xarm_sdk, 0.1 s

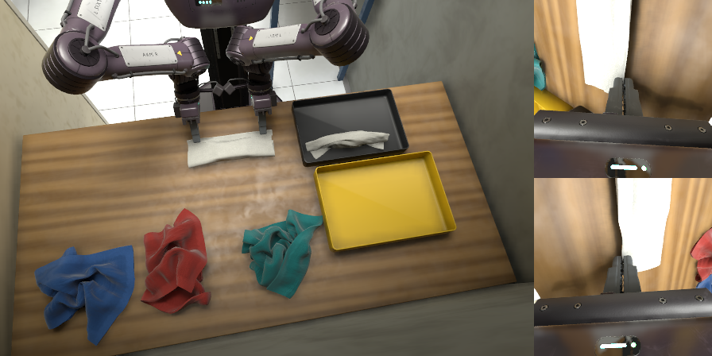R 347 -126 23, 57 0 -82, 82 0 57, 2. L 348 73 24, 57 0 -82, -82 0 -57, 2. Base. Camera 838 -23 1012, -32 8 -94, 15 99 3
right.set_servo_cartesian([347.4, -126.2, 22.7, 145.4, 0.2, 90.0])
right.set_gripper_position(15)
left.set_servo_cartesian([347.9, 73.0, 24.4, -145.2, -0.1, -90.0])
left.set_gripper_position(15)
base.move(0.0, 0.0, 0.0)

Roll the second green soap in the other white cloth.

right.set_servo_cartesian([346.9, -125.8, 22.7, 145.5, 0.2, 90.0])
right.set_gripper_position(170)
left.set_servo_cartesian([348.0, 72.8, 23.8, -145.3, -0.1, -90.0])
left.set_gripper_position(169)
